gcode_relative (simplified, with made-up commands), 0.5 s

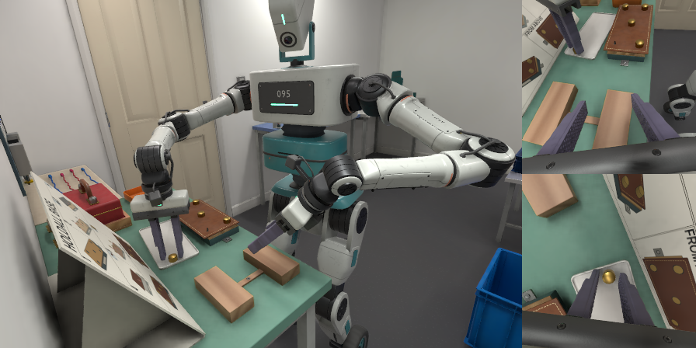R 558 -88 846, 0 0 -100, 74 -67 0, 34. L 433 126 902, 12 -70 -71, -99 -17 0, 76. Base. Camera 874 517 1281, -71 -62 -34, -63 77 -7

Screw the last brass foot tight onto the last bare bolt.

T1 G91 G1 X0.1 Y0.1 Z-3.8 A0.0 B0.0 C0.0 S15.6
